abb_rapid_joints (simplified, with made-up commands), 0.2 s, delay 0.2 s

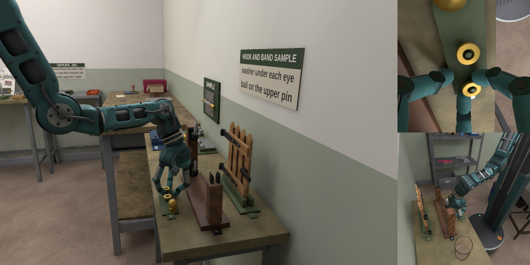R joints -14 13 77 -25 -77 -116, 461 72 873, -13 15 -98, -66 72 20, 25, tips 0 -23 152, 18 10 152, -17 10 152. Torso joints 836. Camera 264 -640 1277, 36 89 -29, 93 -38 1
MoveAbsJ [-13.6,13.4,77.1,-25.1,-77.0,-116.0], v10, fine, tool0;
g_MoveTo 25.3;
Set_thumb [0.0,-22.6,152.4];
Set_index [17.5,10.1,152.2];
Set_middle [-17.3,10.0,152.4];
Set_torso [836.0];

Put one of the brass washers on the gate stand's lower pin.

MoveAbsJ [-12.0,15.5,79.3,-23.6,-83.9,-112.5], v100, fine, tool0;
g_MoveTo 5.0;
Set_thumb [0.0,-13.5,148.8];
Set_index [6.3,4.0,146.9];
Set_middle [-7.0,4.8,147.9];
